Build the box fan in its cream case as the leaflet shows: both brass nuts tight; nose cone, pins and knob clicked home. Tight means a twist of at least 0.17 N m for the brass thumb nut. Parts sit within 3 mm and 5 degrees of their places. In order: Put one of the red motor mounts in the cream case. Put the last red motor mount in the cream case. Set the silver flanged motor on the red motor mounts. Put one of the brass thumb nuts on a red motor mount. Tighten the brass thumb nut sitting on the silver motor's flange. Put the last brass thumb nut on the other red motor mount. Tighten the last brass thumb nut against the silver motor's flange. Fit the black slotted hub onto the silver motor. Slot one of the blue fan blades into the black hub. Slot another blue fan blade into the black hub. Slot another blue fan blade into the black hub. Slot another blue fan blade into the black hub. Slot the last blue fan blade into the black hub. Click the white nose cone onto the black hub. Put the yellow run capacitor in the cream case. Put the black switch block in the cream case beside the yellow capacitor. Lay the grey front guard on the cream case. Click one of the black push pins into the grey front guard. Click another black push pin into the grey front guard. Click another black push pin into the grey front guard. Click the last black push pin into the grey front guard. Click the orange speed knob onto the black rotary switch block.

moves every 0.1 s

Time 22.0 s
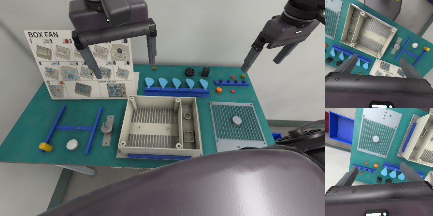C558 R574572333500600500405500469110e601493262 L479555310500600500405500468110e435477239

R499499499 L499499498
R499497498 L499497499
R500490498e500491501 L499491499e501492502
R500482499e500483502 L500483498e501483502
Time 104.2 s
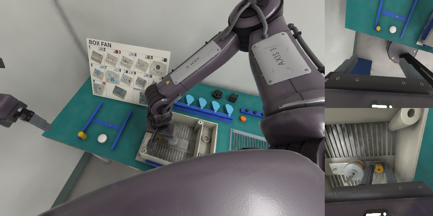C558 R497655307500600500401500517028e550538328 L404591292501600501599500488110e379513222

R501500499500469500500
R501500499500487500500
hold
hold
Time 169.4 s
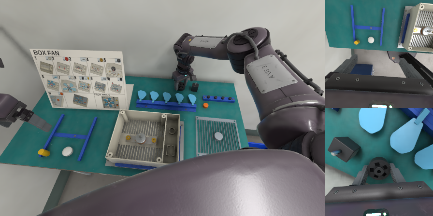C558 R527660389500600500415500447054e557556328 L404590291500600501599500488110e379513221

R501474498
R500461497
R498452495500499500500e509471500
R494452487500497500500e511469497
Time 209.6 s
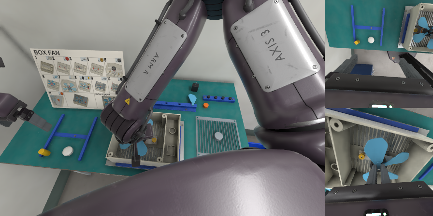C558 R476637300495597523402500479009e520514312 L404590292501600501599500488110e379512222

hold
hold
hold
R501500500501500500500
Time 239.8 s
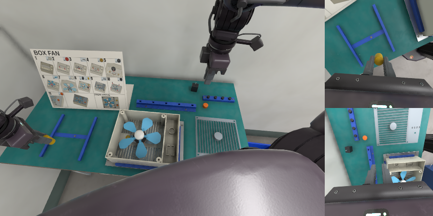C558 R539591336500600500490500400015e602515298 L392624294509599513580500440022e370544215

L552499507498513501500
L551499508498513501500
L552500508498512501500
L553499508499512502500
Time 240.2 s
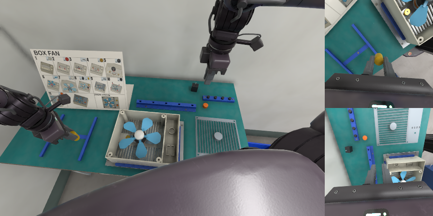C558 R539592336500600500490500400015e602515298 L418624298508599507565500424022e371539232

L552499507499512502500e515489548
L552499508499512501500e519489548
L551499508499513501500e524493549
L551499508499513502500e527493548
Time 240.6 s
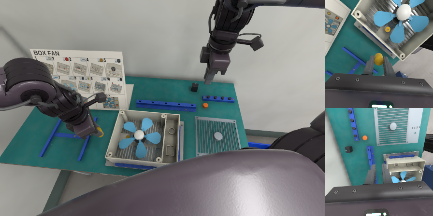C558 R539591336500600500490500400015e602515298 L441624302506600504549500413022e380535253

L552499507499512502500e534489547
L551500507499512502500e540486544
L551499508500512502500e543488540
L550499508500512501500e544494535
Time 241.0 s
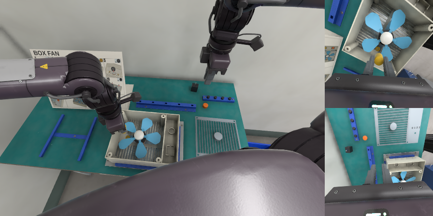C558 R539592336500600500490500400015e601515297 L464624306503600501532500405022e397529273

L550499508500513501500
L547499507500512502500
L542499506500510502500
L533500505500508501500
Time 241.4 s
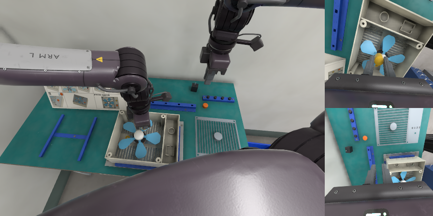C558 R539592336500600500490500400015e601515297 L484624309500600500515500401022e417528285

L523499503500506500500
L513499501500503500500
L504499499500501500500
hold
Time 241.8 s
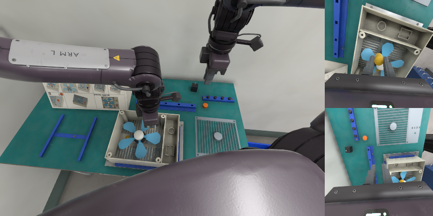C558 R539592336500600500490500400015e601514298 L489624310500600500511500401022e424529287

hold
hold
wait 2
L498500498
hold
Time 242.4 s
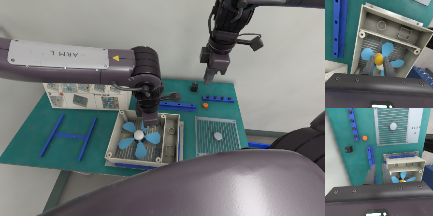C558 R539592336500600500490500400015e601514297 L489624310500600500511500401022e423529287

hold
hold
hold
B500500491
L499499499 B501500474
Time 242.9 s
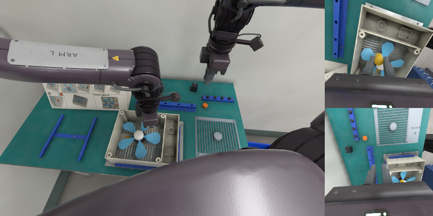C558 R539592336500600500490500400015e601514297 L489625310500600500511500401022e424529287

B501499457
B501499448
B501499447
B501499454
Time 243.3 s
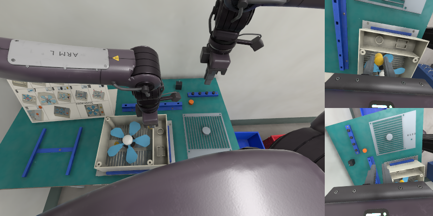C558 R539592336500600500490500401015e601515297 L489624310500600500511500401022e423529287

B501499469
hold
hold
L498500499
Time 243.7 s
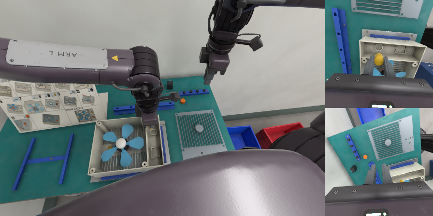C558 R539592336500600500490500400015e601514298 L488624310500600500511500401022e423529287

hold
hold
hold
hold
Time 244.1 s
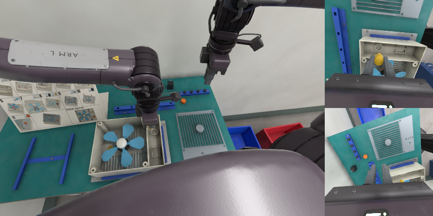C558 R539592336500600500490500400015e601515297 L489625310500600500511500401022e423529287

hold
L499499499500500498500
L502499499501500490500
L504502499503500483500
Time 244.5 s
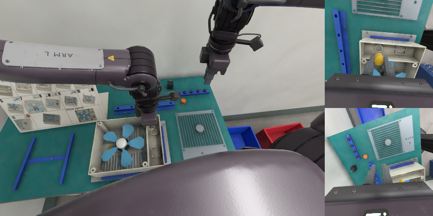C558 R539592336500600500490500400015e601514297 L489624310503600500511500401022e419530286

L502516499502501486500
L500529499
L501529499500500498500
L502522499
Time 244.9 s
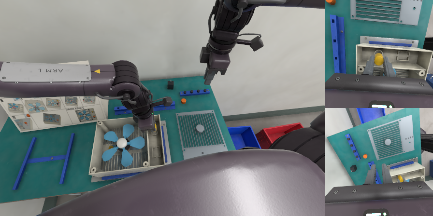C558 R539591336500600500490500400015e602515298 L490633310519598502510500401022e413538285

L500513499
L498506499
L498502498
hold
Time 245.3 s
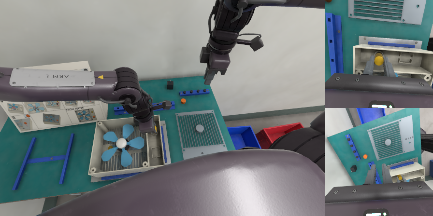C558 R539591336500600500490500400015e601515297 L490639310519598502510500401022e412541286

hold
hold
hold
L499500499
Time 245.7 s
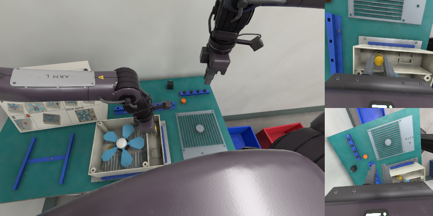C558 R539592336500600500490500400015e601515297 L490639310519598502510500401022e412541286

L499501499
L499503499
L500504499
L500505499
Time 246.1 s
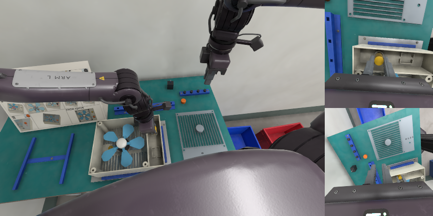C558 R539592336500600500490500400015e601515298 L490640310519598502510500401022e413542286

L500505499
L499505498
L499505498
L500504499
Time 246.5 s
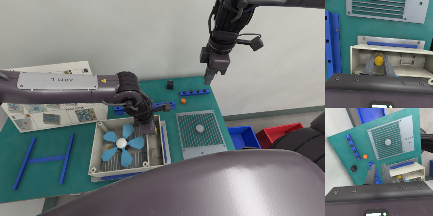C558 R539592336500600500490500400015e601515297 L490643310519598502511500401022e413543286

L500501499
hold
hold
L499500499501500500511
hold
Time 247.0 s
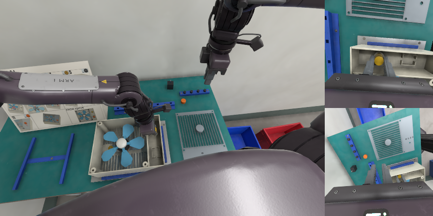C558 R539592336500600500490500400015e601515298 L490643310519598503510501401022e413543286

hold
hold
hold
L500499498
L499492498500499500500
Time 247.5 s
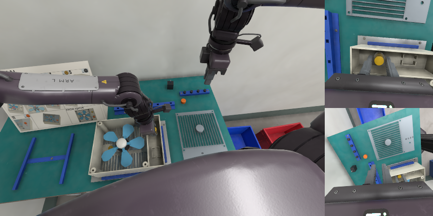C558 R539592336500600500490500400015e601515297 L490643310519598503511501401033e413543286

L497479498
R497503503500496499503 L488469496500495501500
R493509511500488498500 L474463493499488502500
R487516521501479496509 L462465491499483502500
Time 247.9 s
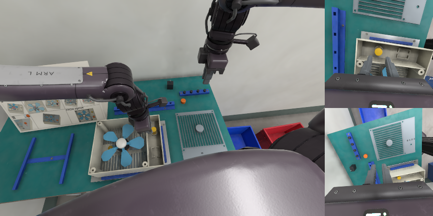C558 R538594339501600500499500400015e598513300 L484631309517598504520500402033e406537282

R483523530501472495500 L454471490499480503500
R480527535502467495506e458493526 L450475489499478503500e467484470
R480528537503465495500 L450477488498478503500
R481527538504465495506e461507525 L450476487498478503500
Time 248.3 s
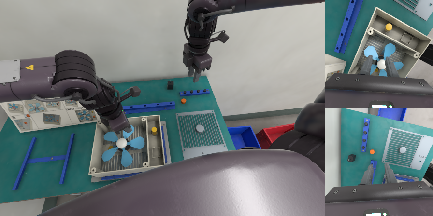C558 R530605354509600504545499411029e582511311 L464619305512599507550500413033e392530268

R480528538504465495500e468520525 L451476487498478503500e475481461
R479528538505465496506e472525523 L451476487498478503500e481475459
R479528538505465497500e477527520 L451476487497477503500e484478458
R479528538506465498505e482531518 L451476487497477502500e486484459
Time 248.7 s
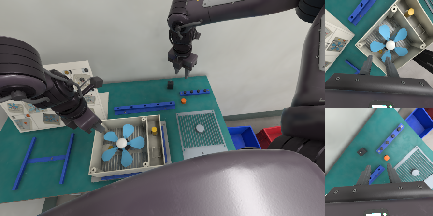C558 R521618371510598515584499446041e569520321 L442608300505600507577501436033e382521250

R479529537507466498500e486534516 L451477487497478502500e490486460
R482531533506471499503e486533512 L450476487496478502500e493486462
R486535526505477500500 L451476488496478502500e495489465
R491534518504484500500 L454477488497479501500e498493471
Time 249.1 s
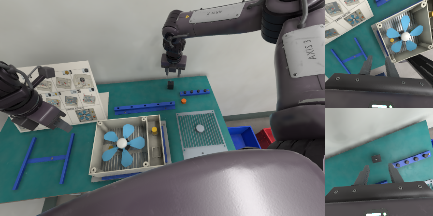C558 R513633386504597525599499488049e563533326 L420598294502600504594500465033e378516231

R495530509502491500500e493525505 L460480489497482501500e500493477
R498521504502496501500e498522503 L469485491498486501500e503492486
R501513501e498513502 L480490495498490502500
R501505500 L489493497499495501500
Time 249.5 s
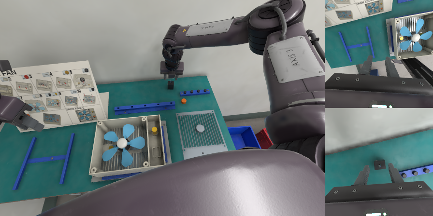C558 R512643389501596528600500497049e562541328 L406592291500600501599500487033e378514222

R502502499500500500500
L499499499500499501500
hold
hold
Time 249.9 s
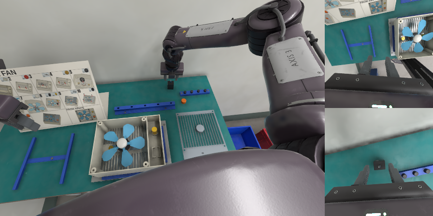C558 R512644389501596528600500497049e562541328 L405591291500600500599500489033e378514222

hold
L502499499
R501498499
L502499499
hold
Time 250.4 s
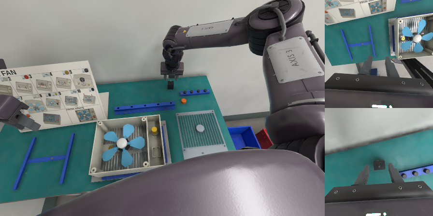C558 R512643389501596528600500497049e562541327 L405591291500600500599500489033e378514222

hold
hold
R501510499
R501521498500499500500
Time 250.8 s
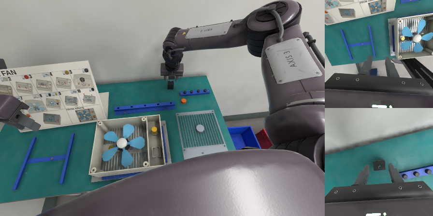C558 R512647389501596527600500497049e562542328 L405591291500600500599500489033e378514222

R501523498
R501518499e497519501 Le501499504
R501512499e498517501
R502507499500500500472
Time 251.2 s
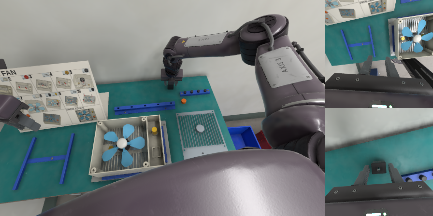C558 R512654389501596527600499498049e561549328 L405591291500600500599500489033e378514222

hold
hold
hold
hold
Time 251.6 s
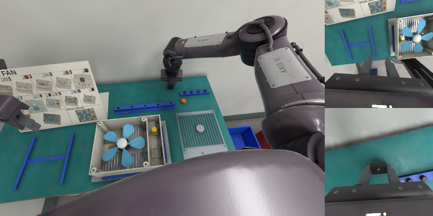C558 R512655389501596527600499498036e561549328 L405591291500600500599500489033e378514222

hold
R501497499
R501486499
R500472499
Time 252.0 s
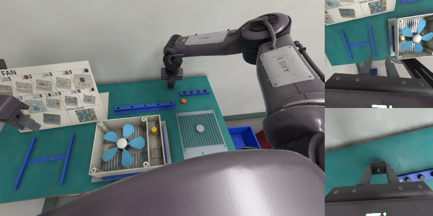C558 R512650389501596527600499498035e562548328 L405591291500600500599500489033e378514222

R500458497500501500500
R500449492500503500500
R497450481500508500500
R495458469500513500500e505479496
